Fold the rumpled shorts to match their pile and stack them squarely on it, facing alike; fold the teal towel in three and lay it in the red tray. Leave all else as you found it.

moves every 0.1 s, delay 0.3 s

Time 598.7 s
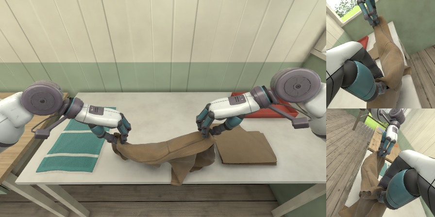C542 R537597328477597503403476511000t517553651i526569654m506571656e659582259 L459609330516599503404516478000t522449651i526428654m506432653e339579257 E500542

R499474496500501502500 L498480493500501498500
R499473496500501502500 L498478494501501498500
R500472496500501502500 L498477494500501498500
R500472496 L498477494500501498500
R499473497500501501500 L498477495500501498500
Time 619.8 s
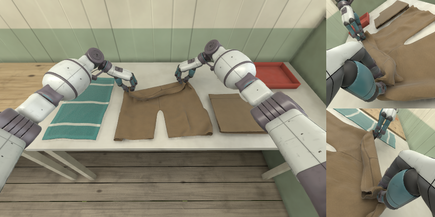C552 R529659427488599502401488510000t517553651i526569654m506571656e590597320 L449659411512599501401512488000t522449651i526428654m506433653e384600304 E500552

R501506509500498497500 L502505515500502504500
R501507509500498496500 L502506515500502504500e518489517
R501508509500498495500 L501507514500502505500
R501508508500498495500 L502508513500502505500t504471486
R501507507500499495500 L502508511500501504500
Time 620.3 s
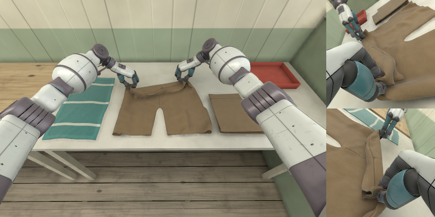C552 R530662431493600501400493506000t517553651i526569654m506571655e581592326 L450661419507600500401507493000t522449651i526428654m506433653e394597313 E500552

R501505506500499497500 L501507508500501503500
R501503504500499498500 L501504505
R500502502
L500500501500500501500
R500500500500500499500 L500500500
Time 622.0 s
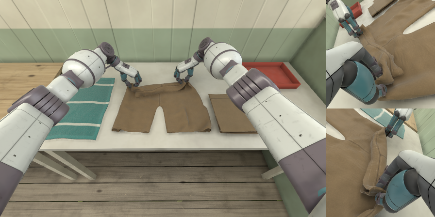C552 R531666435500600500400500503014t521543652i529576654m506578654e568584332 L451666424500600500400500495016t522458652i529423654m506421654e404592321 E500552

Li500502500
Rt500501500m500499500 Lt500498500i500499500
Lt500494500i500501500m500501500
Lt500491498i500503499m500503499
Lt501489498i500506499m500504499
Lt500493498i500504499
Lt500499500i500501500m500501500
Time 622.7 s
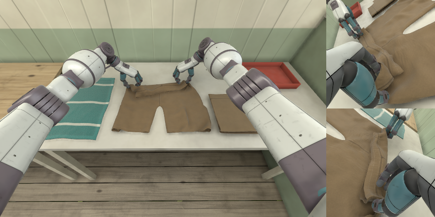C552 R531666435500600500400500503033t521531654i530585655m506584654e568584332 L451666424500600500400500496032t522467653i530414654m506415654e404592321 E500552

Lt500503501i500499501
Lt500504502i500498501
Lt500503501
Lm500500501
Lt500501500
Rt500499500i500501500m500502500 L499499500
R501496500t500495500i500504500m500505500 L498496500t500504500i500498500m500498500
R503492500500501500500t500494500i500506500m500506500 L497491500t500509501i500494501m500494500
R506486499m500505500 L495485499501499500500t500511501i500492501m500491500
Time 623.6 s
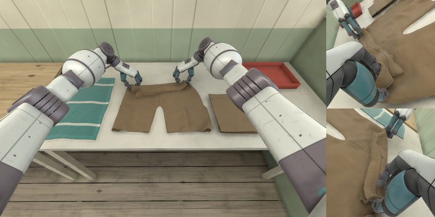C552 R531666435500600500400500503032t521532654i530585655m506584654e568584332 L451666424500600500400500496023t522462652i530418654m506419654e405592321 E500552

R508482497500502500500 L493481498500498500500t500509500i500494500
R509478496500502501500 L491479496500498500500t500505500
R510476495500502501500 L491478496500498500500
R511477494500503501500 L490480495500498500500
R511479493500505500500e530502490 L490482494500497500500
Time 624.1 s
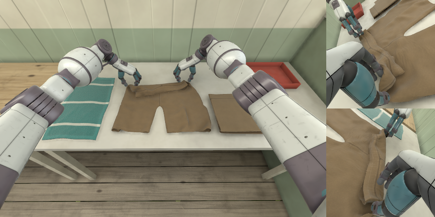C552 R533661435501600500400501505044t521526654i530591655m505591654e575586330 L448660424500600500400500494042t522472653i530410655m506411654e400591319 E500552

R512481492500505500500e530501489 L489483493500497500500
R512479491500505501500e529501489 L489483492500497499500
R512481487499504501500 L490484490499497499500
R513482486499505500500 L489485488499496500500
R513482485500505500500 L490484488500496500500e477495487
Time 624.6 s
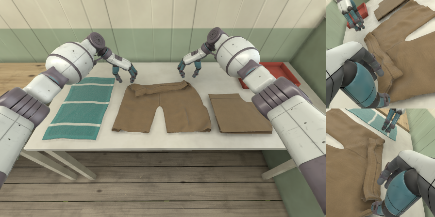C552 R538649432501600501401501511045t521526653i530591655m505591654e590588325 L443650422499600501401499490045t522475653i530410654m506409655e391589315 E500552

R513482484500505501500 L489485486500497500500
R513483481500504501500 L489487484500497500500
R513484480500504501500 L489488483500497499500
R514485479499505500500 L488490482500497499500
R514486477499505500500 L488490481500497500500
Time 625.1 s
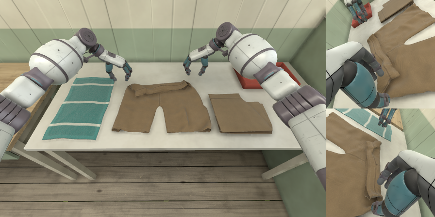C552 R545639424500600501402500520045t521526653i530591655m505591654e605589318 L438642416500600500401500484045t522475653i530409654m506409655e380587309 E500552

R514486476500505500500 L489492479499497500500
R514487475500504501500 L489493479499497500500
R514490476499504501500 L490495480500497500500
R512492478499503500500e523496481 L491497482500497500500
R509495483499503500500 L493499486
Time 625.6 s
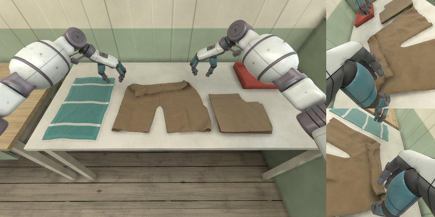C552 R552631413501600501404500528045t521526653i530591655m505591654e620590307 L432636406500600501402500478045t522475653i530409654m506409655e368587299 E500552

R506496488 L495499490499499499500
R503499494 L497501495
hold
R500500501
hold
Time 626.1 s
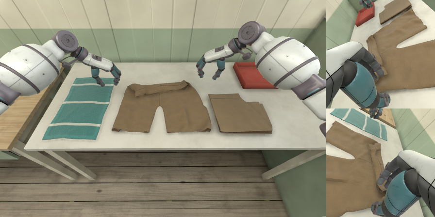C552 R557627403500600501406500534045t521526653i530591655m505591654e631589299 L428635398500600501403500474045t522475653i530409654m506409655e361586291 E500552

Lt500501500i500499500m500499500
L505500502500498500500t500505500i500495500m500495500
L510502504500496500500t500506500i500494500m500494500
L517505507500493500500i500496500m500496500e504501504
L521507510500490500500t500502500
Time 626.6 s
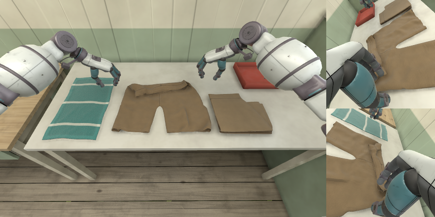C552 R558627402500600500406500534045t521526653i530591655m505591654e631589298 L428635397500600500404500474045t522475653i530409654m506409655e361587290 E500552

L525509512501488500500
L526512512501487500500
L526515511500486500500
L525516511500486500500
L523517511501486500500
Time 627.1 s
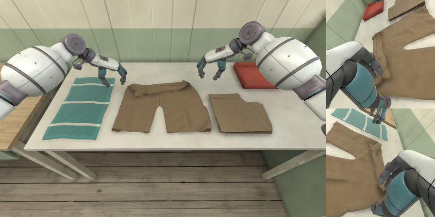C552 R558627402500600500406500534045t521526653i530591655m505591654e631589298 L436637401500600500408500460056t521480653i530404654m506404655e364588293 E500552

L521517510501486500500
L518519509501486500500
L517520508501486500500
L514521507501486500500
L512521507501487500500
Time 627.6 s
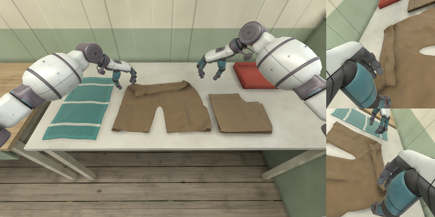C552 R558627402500600500406500534045t521526653i530591655m505591654e631589298 L449645407500600499421500439056t521480653i530404654m506404655e370593296 E500552

L509524506501490501500e509510501
L507526505501493501500e509509501
L506526504501495500500
L505523504501495500500
L502518502500496500500
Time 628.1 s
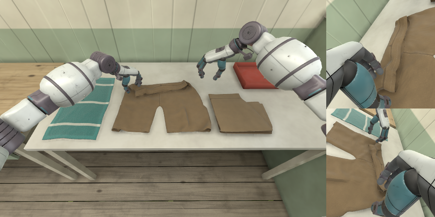C552 R558627402500600500406500534045t521526653i530591655m505591654e631589298 L456656411500600500437500422056t521480653i530404654m506404655e375599297 E500552

L502512502
L500507501
hold
hold
hold
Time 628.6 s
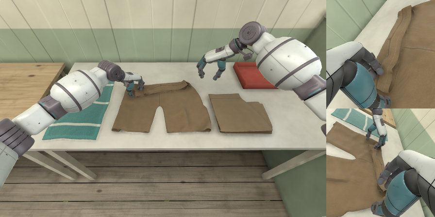C552 R558627403500600500406500534045t521526653i530591655m505591654e631589298 L458667413500600500443500418056t521480653i530404654m506404655e380604297 E500552

L500500500
L500502500
L500504500
L500505500
L500505500
L500504500
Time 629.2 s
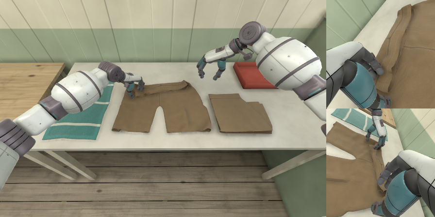C552 R558627403500600500406500534045t521526653i530591655m505591654e631589298 L458668413500600500443500418056t521480653i530404654m506404655e380604297 E500552

L500504500
L500504500
L500505500
L500505500
L500505500
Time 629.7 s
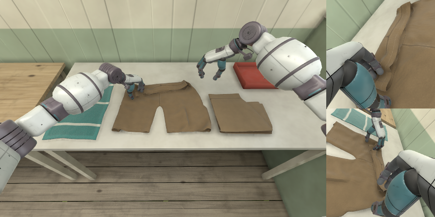C552 R558627403500600500406500534045t521526653i530591655m505591654e631589298 L458670413500600500443500418056t521480653i530404654m506404655e380605297 E500552

L500505500
L500506500
L500500500m500499500
hold
hold
